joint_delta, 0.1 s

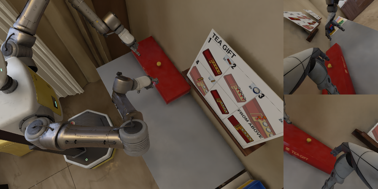R joints 91 56 -113 128 26 -72 121, 618 -143 190, 18 -1 -98, 98 -9 18, 104, tips 9 -10 133, 26 112 135, 7 112 135, -11 44 71. L joints 110 55 -135 110 78 9 7, 668 131 204, 25 -9 -96, -24 96 -15, 73, tips 9 10 133, 17 -112 134, 7 -47 80, -11 -43 71. Torso joints 759. Base. Camera 415 -572 1169, 14 37 -92, 87 -48 -6

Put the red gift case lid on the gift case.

R500505499506496498501500t500501500i500500500m500500500r500500499 L498506513506508487490499t500500500i500501500m500500499r500500500 B500500500
